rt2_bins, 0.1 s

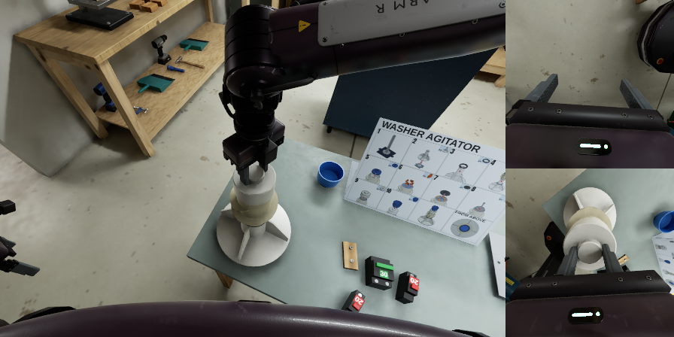R 413 18 1051, -1 0 -100, 69 -73 0, 43. L 262 624 831, 0 0 -100, -50 -87 0, 110. Base. Camera 128 8 1465, 58 3 -81, 5 -100 0

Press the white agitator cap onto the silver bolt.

0 128 128 125 128 128 128 178 128 128 128 128 128 128 0 128 128 128
